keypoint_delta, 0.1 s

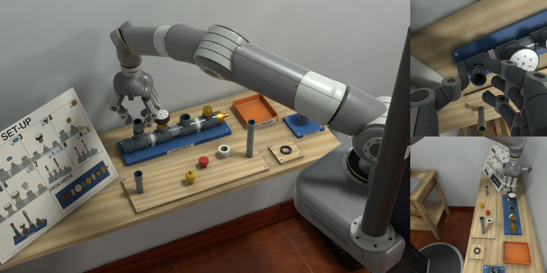R -215 1269 1435, 0 100 0, 100 0 -3, 35, tips 0 -27 175, 30 17 175, 0 31 178, -30 18 175. Base. Camera 1395, -1 68 73, 100 1 0

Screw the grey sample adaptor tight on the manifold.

R500494500501500474499500527t500497500i500509502m500497500r500509502 B500500500
